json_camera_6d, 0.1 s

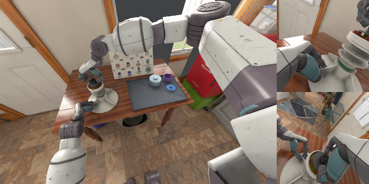R -295 -69 615, 1 63 78, -100 5 -3, 24, tips 24 28 134, 25 89 135, 9 55 93. L -343 93 703, 41 -17 90, 86 40 -32, 0, tips 21 -45 153, 29 -65 154, 6 -65 154. Base. Head -17 51. Camera 1401, 0 -63 -78
{"right": {"position": [-0.295, -0.069, 0.615], "rotation": [0.063, 0.774, -0.630, -0.998, 0.054, -0.032], "gripper": 0.024, "thumb": [0.024, 0.028, 0.134], "index": [0.025, 0.089, 0.135], "middle": [0.009, 0.055, 0.093]}, "left": {"position": [-0.343, 0.093, 0.703], "rotation": [0.306, -0.900, -0.309, 0.860, 0.401, -0.315], "gripper": 0.000, "thumb": [0.021, -0.045, 0.153], "index": [0.029, -0.065, 0.154], "middle": [0.006, -0.065, 0.154]}, "base": [0.000, 0.000, 0.000], "head": [-0.303, 0.895]}

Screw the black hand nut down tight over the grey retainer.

{"right": {"position": [-0.296, -0.070, 0.615], "rotation": [0.327, 0.732, -0.597, -0.945, 0.261, -0.197], "gripper": 0.023, "thumb": [0.024, 0.028, 0.134], "index": [0.025, 0.089, 0.135], "middle": [0.009, 0.055, 0.093]}, "left": {"position": [-0.343, 0.093, 0.704], "rotation": [0.304, -0.901, -0.308, 0.860, 0.399, -0.317], "gripper": 0.000, "thumb": [0.023, -0.067, 0.144], "index": [0.029, -0.055, 0.150], "middle": [0.007, -0.053, 0.148]}, "base": [0.000, 0.000, 0.000], "head": [-0.302, 0.895]}
